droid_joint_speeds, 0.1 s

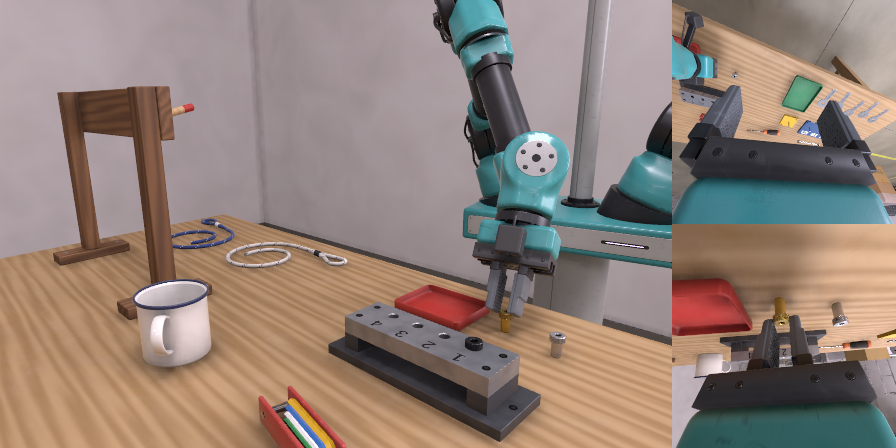R joints -20 58 101 -96 27 105, 724 43 842, 50 1 -87, -1 100 0, 17. L joints -11 24 93 -21 68 20, 611 269 1115, 0 0 -100, 0 100 0, 94. Camera 1326 212 1106, -78 -57 -25, -58 81 -2

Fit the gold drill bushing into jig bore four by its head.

[-0.08, -0.13, 0.01, 0.31, 0.02, -0.26, 1.00, 0.00, -0.01, 0.01, 0.00, 0.00, 0.00, 0.00]
